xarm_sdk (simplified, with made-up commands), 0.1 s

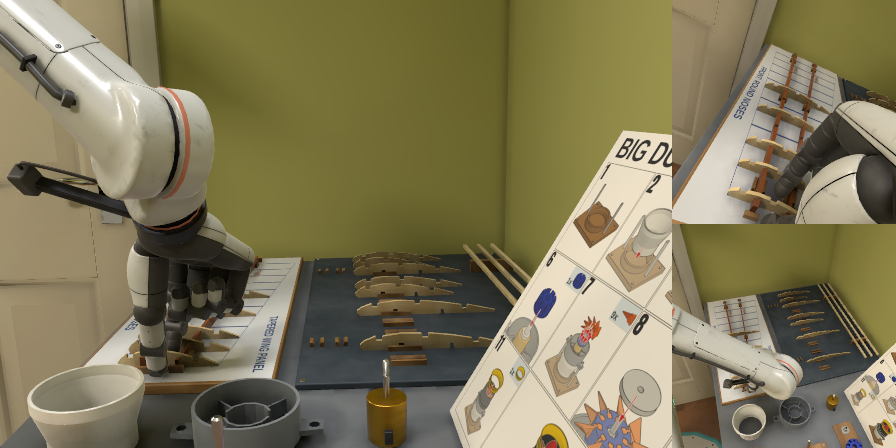R 439 27 28, -18 13 -98, 29 95 8, 9, tips 22 45 177, 22 88 178, 9 62 96, -14 59 84, -31 57 76. Base. Camera 535 -631 288, 15 97 -19, 99 -16 -3
arm.set_servo_cartesian([439.0, 27.3, 27.6, 175.5, -12.0, 164.1])
arm.set_gripper_position(54)
arm.move_thumb(21.6, 44.9, 176.9)
arm.move_index(22.1, 87.5, 178.3)
arm.move_middle(9.2, 62.1, 95.7)
arm.move_ring(-14.0, 58.6, 84.3)
arm.move_little(-30.8, 57.2, 76.3)
base.move(0.0, 0.0, 0.0)

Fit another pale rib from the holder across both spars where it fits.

arm.set_servo_cartesian([439.4, 27.4, 30.4, 175.5, -12.0, 164.1])
arm.set_gripper_position(49)
arm.move_thumb(21.5, 45.1, 176.8)
arm.move_index(21.7, 87.3, 178.2)
arm.move_middle(9.2, 59.9, 101.6)
arm.move_ring(-14.1, 57.3, 90.4)
arm.move_little(-30.2, 56.0, 82.6)
